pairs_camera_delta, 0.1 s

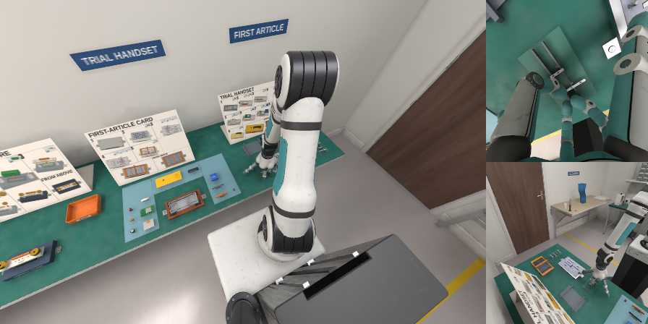R 120 46 935, 1 54 84, 48 73 -48, 12, tips 0 -14 133, 111 -36 131, 8 11 133, -8 11 133, -108 -35 133. Base. Camera 816, 0 -57 -82

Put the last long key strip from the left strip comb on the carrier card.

position x=-1 y=+7 z=+9 rotation rx=+0.1 ry=+0.0 rz=+0.0 grip=-1 thumb thumb_x=+0 thumb_y=+0 thumb_z=+0 index index_x=+2 index_y=-1 index_z=-2 middle middle_x=+0 middle_y=+0 middle_z=+0 ring ring_x=+0 ring_y=+0 ring_z=+0 little little_x=-4 little_y=-1 little_z=-4
